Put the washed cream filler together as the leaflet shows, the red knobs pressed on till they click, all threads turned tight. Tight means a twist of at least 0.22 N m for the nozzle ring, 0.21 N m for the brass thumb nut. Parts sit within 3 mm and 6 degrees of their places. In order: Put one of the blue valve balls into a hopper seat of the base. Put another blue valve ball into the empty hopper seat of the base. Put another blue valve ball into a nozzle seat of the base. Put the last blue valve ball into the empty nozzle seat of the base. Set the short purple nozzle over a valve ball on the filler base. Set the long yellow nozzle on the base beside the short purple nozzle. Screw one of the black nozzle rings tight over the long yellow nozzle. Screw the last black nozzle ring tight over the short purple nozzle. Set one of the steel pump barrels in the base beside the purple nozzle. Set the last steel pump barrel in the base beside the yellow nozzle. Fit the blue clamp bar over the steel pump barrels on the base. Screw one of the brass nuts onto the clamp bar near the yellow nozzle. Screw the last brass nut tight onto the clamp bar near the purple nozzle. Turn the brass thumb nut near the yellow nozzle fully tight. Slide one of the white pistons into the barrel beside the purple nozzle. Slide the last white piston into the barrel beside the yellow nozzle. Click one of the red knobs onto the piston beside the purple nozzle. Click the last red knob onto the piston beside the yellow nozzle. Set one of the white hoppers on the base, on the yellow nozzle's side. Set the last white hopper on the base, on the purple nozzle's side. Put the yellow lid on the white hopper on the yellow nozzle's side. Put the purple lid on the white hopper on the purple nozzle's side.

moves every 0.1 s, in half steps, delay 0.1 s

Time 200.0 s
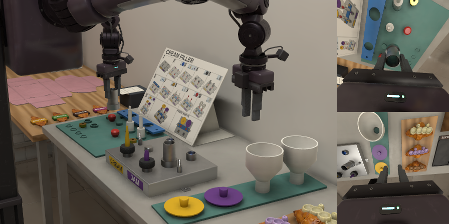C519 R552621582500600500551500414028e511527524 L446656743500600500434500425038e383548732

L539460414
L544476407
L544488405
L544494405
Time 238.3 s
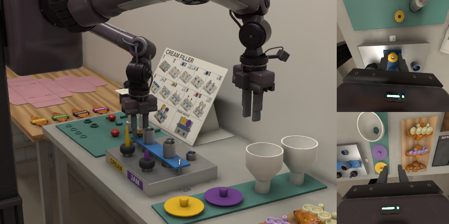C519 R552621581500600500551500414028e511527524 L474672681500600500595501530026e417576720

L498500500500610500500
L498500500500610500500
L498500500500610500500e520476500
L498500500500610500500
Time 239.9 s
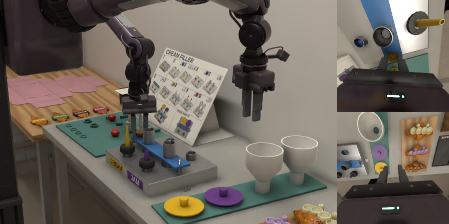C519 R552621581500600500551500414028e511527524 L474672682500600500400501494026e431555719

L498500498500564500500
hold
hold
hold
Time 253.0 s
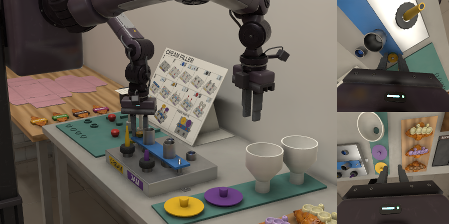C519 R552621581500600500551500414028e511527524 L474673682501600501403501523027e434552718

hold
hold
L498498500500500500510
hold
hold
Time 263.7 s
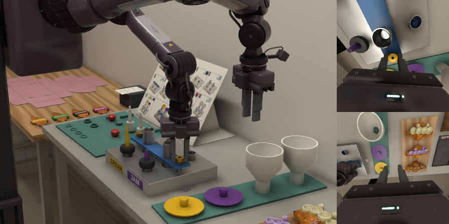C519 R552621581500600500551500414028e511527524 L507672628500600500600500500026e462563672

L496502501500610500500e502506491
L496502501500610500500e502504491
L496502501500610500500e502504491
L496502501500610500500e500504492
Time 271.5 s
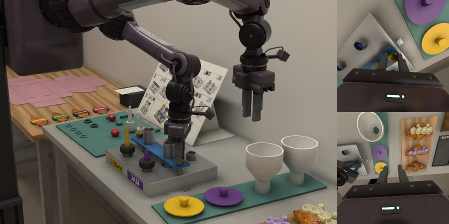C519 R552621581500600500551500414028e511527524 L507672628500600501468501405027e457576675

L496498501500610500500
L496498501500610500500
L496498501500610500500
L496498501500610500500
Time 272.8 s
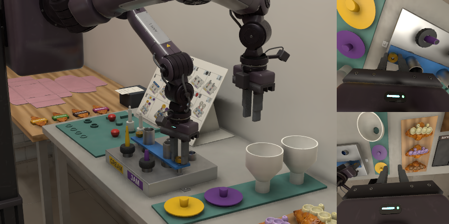C519 R552621581500600500551500414028e511527524 L507672628501600500425501567027e464558670

hold
hold
hold
hold
hold
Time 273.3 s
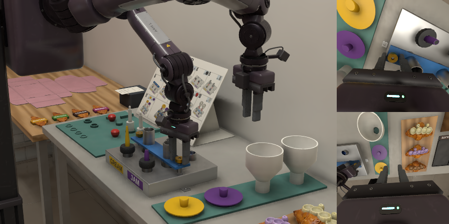C519 R552621581500600500551500414028e511527524 L507672628501600500425501567037e464558670

L498498500500474500500
L498498500500430500500
L496498503500402500500
L496498503500392500500
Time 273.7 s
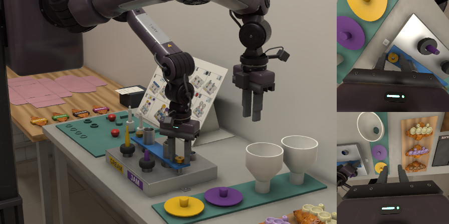C519 R552621581500600500551500414028e511527524 L507672627500600500407500537037e463560671

L496498503500392500500
L496498501500392500500
L496498501500390500500
L496498499500392500500
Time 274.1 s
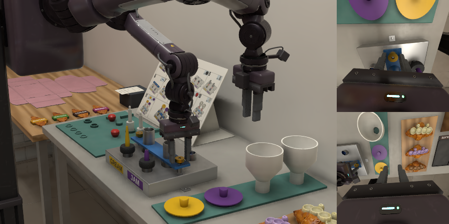C519 R552621581500600500551500414028e511527524 L507672628500600500411500455037e460568674

L496500501500392500500
L496500501502392500500
L496498501502392500500
L496498501500392500500
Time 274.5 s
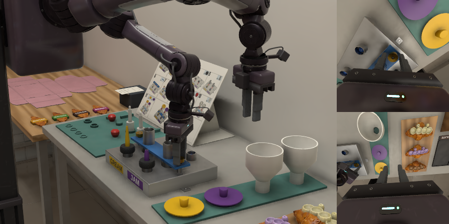C519 R552621581500600500551500414028e511527524 L507672628499600501473501404037e458575675

L496498501500390500500
L496498501500390500500
L496498501500392500500
L498498500500392500500
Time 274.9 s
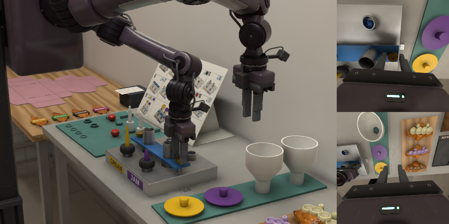C519 R552621581500600500551500414028e511527524 L507672628499600500545500411037e455581675

L496498501502392500500
L496498501502392500500
L496498499500392500500
L496498501500392500500
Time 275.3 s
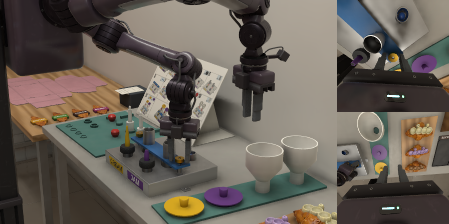C519 R552621581500600500551500414028e511527524 L507672628499600500599501484037e452586674

L498500500500392500500
L498500500500390500500
L496498501500390500500
L496496501502392500500
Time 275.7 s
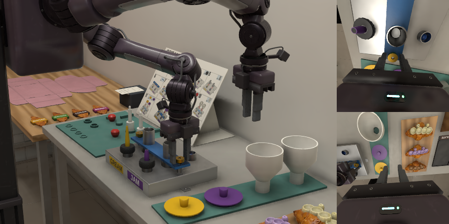C519 R552621581500600500551500414028e511527524 L507672628499600499577501564037e449591672

L496498501502392500500
L496498499500392500500
L496498501500416500463
L498498500500460498500
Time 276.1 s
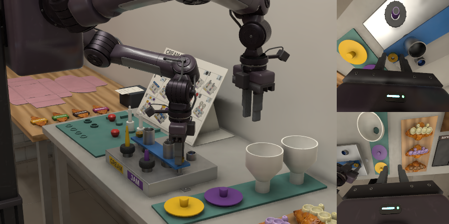C519 R552621581500600500551500414028e511527524 L507672628500600500515500599037e445596670

hold
hold
hold
hold
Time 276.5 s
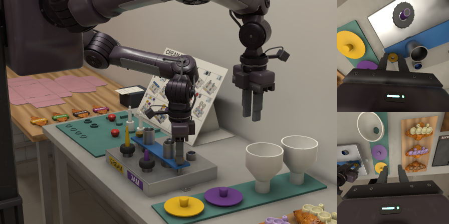C519 R552621581500600500551500414028e511527524 L507672628501600499497501600027e444597669

L496498501500526500500
L496498501500570500500
L496498501500600500500
L496498501500608500500
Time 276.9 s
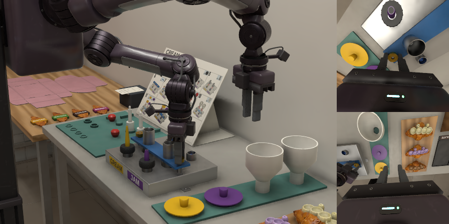C519 R552621581500600500551500414028e511527524 L507672628500600499532501595027e445595670

L496498501500610500500
L496498501500610500500
L496498501500608500500
L496498501500608500500
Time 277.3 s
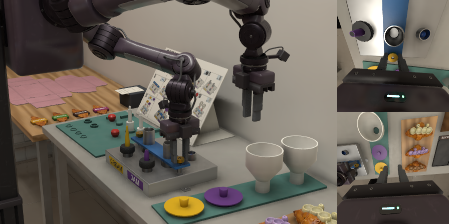C519 R552621581500600500551500414028e511527524 L507672628500600499592501539027e449591673

L496498501500608500500
L496498501500610500500
L496498501500610500500
L496498501500608500500
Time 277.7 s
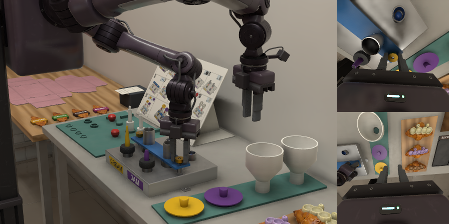C519 R552621581500600500551500414028e511527524 L507672628499600500590501457027e452586674

L496498501500608500500
L496498501500610500500
L496498501500610500500
L496498501500608500500
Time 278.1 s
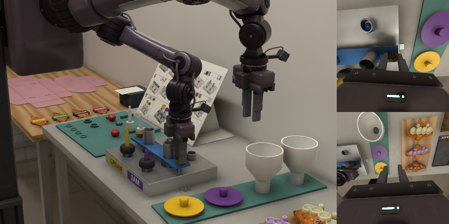C519 R552621581500600500551500414028e511527524 L507672628499600500528501404027e455580675

L496498501500608500500
L496498501500610500500
L496498501500610500500
L496498501500610500500
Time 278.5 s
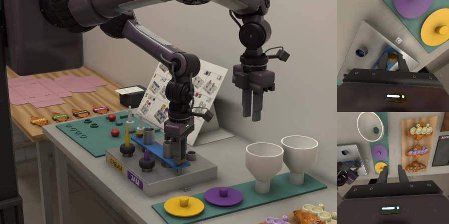C519 R552621581500600500551500414028e511527524 L507672628500600501447501415027e458574675

L496498501500608500500
L496498501500608500500
L496498501500608500500
L496498501500610500500
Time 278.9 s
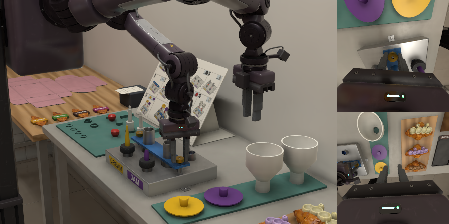C519 R552621581500600500551500414028e511527524 L507672628501600500402501483027e460568674

L496498501500610500500
L496498501500608500500
L496498501500584500500
L496498501500540500500
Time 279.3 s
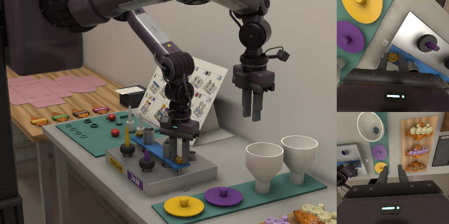C519 R552621581500600500551500414028e511527524 L507672628501600500420500560027e463560671

hold
hold
L496498501500498500510
hold
L496498501500500500500
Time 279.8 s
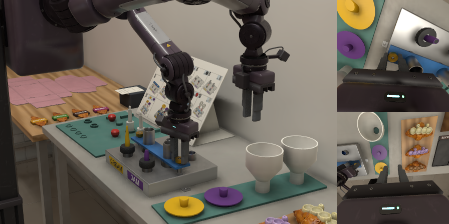C519 R552621581500600500551500414028e511527524 L507672628501600500426500567027e463558670

hold
L498498500500492500500
L498498500500454500500
L498500500500412500500
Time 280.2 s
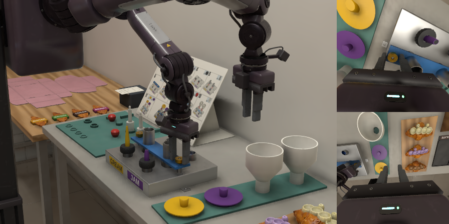C519 R552621581500600500551500414028e511527524 L507672628500600500425500566037e463558670

L496500503500394500500
L496498503500392500500
L496498501502392500500
L496498501502392500500
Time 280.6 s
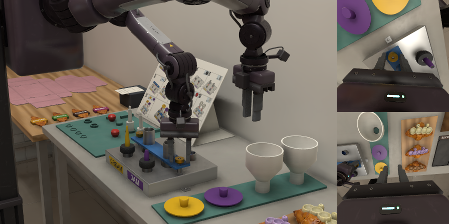C519 R552621581500600500551500414028e511527524 L507672628500600500400500497037e461565673

L496498501500392500500
L496500501500392498500
L496500503500392500500
L496498503500392500500
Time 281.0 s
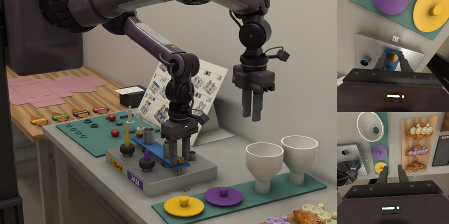C519 R552621581500600500551500414028e511527524 L507672628500600501435500424037e459572675

L496498499500392500500
L496500499500392500500
L496498501502392500500
L496498501502392500500
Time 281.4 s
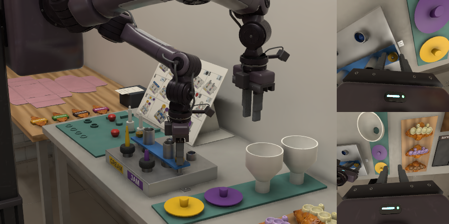C519 R552621581500600500551500414028e511527524 L507672628499600500503500400037e456579675

L496498501500392500500
L496500501500392500500
L496498501500394500500
L498498500500392500500
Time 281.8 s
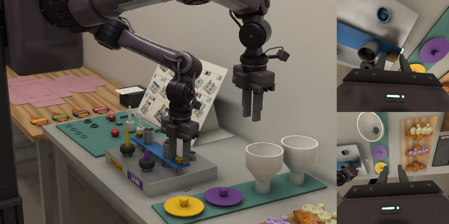C519 R552621581500600500551500414028e511527524 L507672628499600500583501444037e453584674

L498498500500392500500
L496498499502392500500
L496498501502392500500
L496498501500392500500
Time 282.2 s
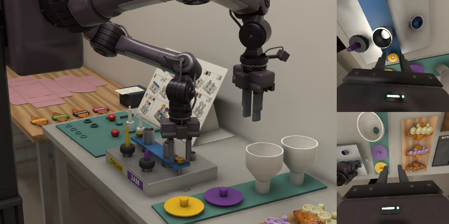C519 R552621581500600500551500414028e511527524 L507672628499600500597501523037e450589673

L496500501500392500500
L496500501500392500500
L498498500500392500500
L498498500500400500463
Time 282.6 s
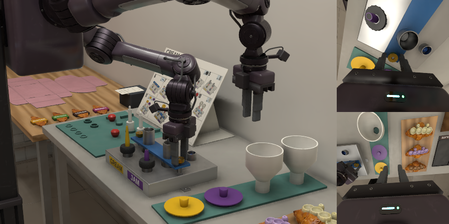C519 R552621581500600500551500414028e511527524 L507672628500600499548501588037e446594671

L496498501500440500500
L496498501502480500500
hold
L496498501
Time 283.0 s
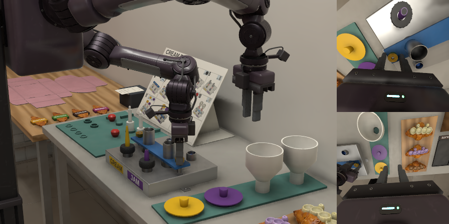C519 R552621581500600500551500414028e511527524 L507672628500600500501500600032e445597669

hold
L496498501500508498500
L496498501500546498500
L496498501500588500500
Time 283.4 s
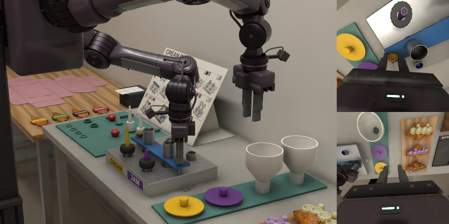C519 R552621581500600500551500414028e511527524 L507672628500600500504500600027e445597669

L496498501500606500500
L496498501500608500500
L496498501500606500500
L496498501500608500500
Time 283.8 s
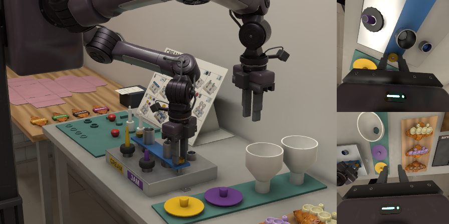C519 R552621581500600500551500414028e511527524 L507672628500600500571500571027e447593672

L496498501500608500500
L496498501500608500500
L496498501500608500500
L496498501500608500500
